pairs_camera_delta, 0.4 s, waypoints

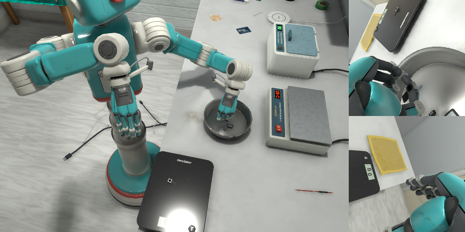R -92 10 603, 0 59 81, 27 78 -57, 63, tips 10 -8 81, 14 69 82, 3 70 83, -8 70 80, -19 69 68. L 154 2 886, 0 59 80, 41 -73 54, 3, tips 11 -21 72, 12 -38 73, 4 -29 44, -6 -27 40, -14 -27 35. Camera 1595, 0 -59 -81

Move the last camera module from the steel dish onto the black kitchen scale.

R: position x=+0 y=+0 z=+0 rotation rx=-0.1 ry=+0.1 rz=+0.0 | L: position x=-80 y=+102 z=-92 rotation rx=-0.1 ry=+0.0 rz=+0.0 grip=-3 thumb thumb_x=+0 thumb_y=-3 thumb_z=-1 index index_x=+0 index_y=+4 index_z=-2 middle middle_x=+0 middle_y=+0 middle_z=+0 ring ring_x=+0 ring_y=+0 ring_z=+0 little little_x=+0 little_y=+0 little_z=+0
